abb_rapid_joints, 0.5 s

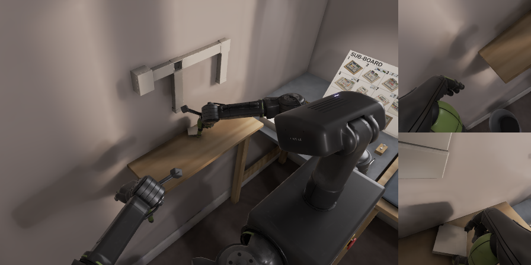R joints 81 32 -94 78 45 -77 110, 638 -219 895, 16 14 -98, 63 -78 -1, 27, tips 15 18 124, 15 76 125, 6 43 71, -10 41 63, -21 39 57. L joints 91 67 -88 134 -122 78 -110, 420 228 997, 0 0 -100, -100 0 0, 96, tips 15 12 123, 21 -106 124, 4 -106 125, -13 -107 122, -28 -104 102. Torso joints 422. Base. Camera -69 434 1769, 54 -50 -68, -67 -74 1
T_ROB_R: MoveAbsJ [81.2,32.2,-93.9,78.3,45.3,-77.2,109.8], vmax, fine, tool0;
T_ROB_R: g_MoveTo 26.5;
T_ROB_R: Set_thumb [15.1,18.2,124.3];
T_ROB_R: Set_index [15.4,76.0,125.3];
T_ROB_R: Set_middle [6.3,43.5,70.5];
T_ROB_R: Set_ring [-9.6,40.6,62.6];
T_ROB_R: Set_little [-20.8,39.3,56.7];
T_ROB_L: MoveAbsJ [91.0,67.3,-88.1,134.4,-122.3,78.0,-109.6], vmax, fine, tool0;
T_ROB_L: g_MoveTo 96.0;
T_ROB_L: Set_thumb [15.1,12.0,123.1];
T_ROB_L: Set_index [21.1,-105.6,124.2];
T_ROB_L: Set_middle [3.9,-106.2,125.3];
T_ROB_L: Set_ring [-12.6,-106.9,121.5];
T_ROB_L: Set_little [-28.1,-104.4,102.2];
Set_torso [422.5];
Set_base [0.0,0.0,0.0];

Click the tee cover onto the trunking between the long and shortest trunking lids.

T_ROB_R: MoveAbsJ [83.6,32.9,-92.1,79.9,47.0,-80.2,108.0], vmax, fine, tool0;
T_ROB_R: g_MoveTo 11.5;
T_ROB_R: Set_thumb [16.2,38.9,120.1];
T_ROB_R: Set_index [17.1,56.0,121.2];
T_ROB_R: Set_middle [6.3,43.5,65.0];
T_ROB_R: Set_ring [-9.5,41.0,57.4];
T_ROB_R: Set_little [-21.0,40.2,52.8];
Set_base [0.0,-0.1,0.0];
